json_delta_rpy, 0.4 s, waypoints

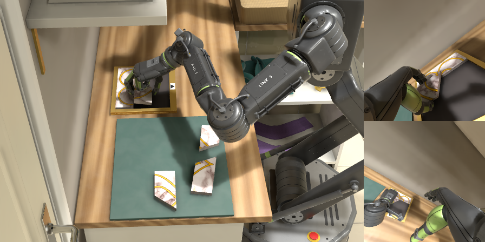R 425 19 367, 0 0 -100, 100 0 0, 96, tips 15 -12 123, 21 106 124, 4 106 125, -13 107 122, -28 104 102. L 531 134 42, 19 4 -98, -97 -12 -19, 49, tips 15 -14 124, 23 -78 125, 6 -77 125, -10 -43 56, -22 -42 51. Base. Camera 288 1382 1085, 7 -73 -68, -100 -9 -1

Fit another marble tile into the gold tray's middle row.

{"right": {"position": {"x": -0.1, "y": 0.0, "z": 0.0}, "rotation": {"roll": 0.0, "pitch": -0.1, "yaw": 0.0}}, "left": {"position": {"x": -0.1, "y": -0.2, "z": -11.6}, "rotation": {"roll": 0.4, "pitch": 0.1, "yaw": 0.0}, "grip": 0.35, "thumb": {"thumb_x": 1.2, "thumb_y": -15.7, "thumb_z": -2.0}, "index": {"index_x": -0.5, "index_y": 6.7, "index_z": -0.9}, "middle": {"middle_x": -0.3, "middle_y": 8.8, "middle_z": -2.0}, "ring": {"ring_x": -0.1, "ring_y": -0.2, "ring_z": -0.1}, "little": {"little_x": 0.4, "little_y": 0.0, "little_z": -0.1}}}
